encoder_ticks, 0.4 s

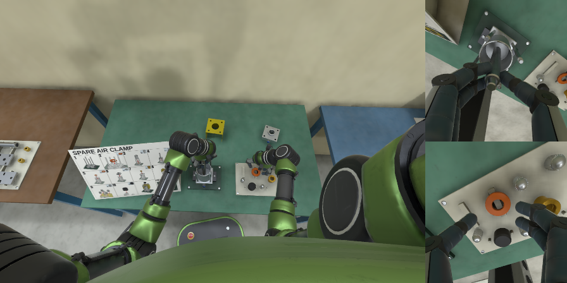R joints 27 -14 96 41 -79 89, 365 -288 73, 0 0 -100, -55 -84 0, 52, tips 0 -35 146, 12 34 147, -12 34 147. L joints -33 -3 109 25 -79 139, 391 -32 213, -3 6 -100, 24 -97 -6, 8, tips 0 11 144, 12 -13 146, -12 -14 146. Torso joints 816. Base. Camera 94 -12 1001, 44 -8 -89, -19 -98 0
2360,1883,3138,2512,1144,3059,52,0,-35,146,12,34,147,-12,34,147,1669,2014,3289,2328,1151,3628,8,0,11,144,12,-13,146,-12,-14,146,816,0,0,2048

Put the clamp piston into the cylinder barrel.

2365,1899,3059,2521,1191,3017,52,0,-35,146,12,34,147,-12,34,147,1672,2015,3290,2330,1148,3625,11,0,14,144,12,-16,146,-12,-16,146,816,0,0,2048
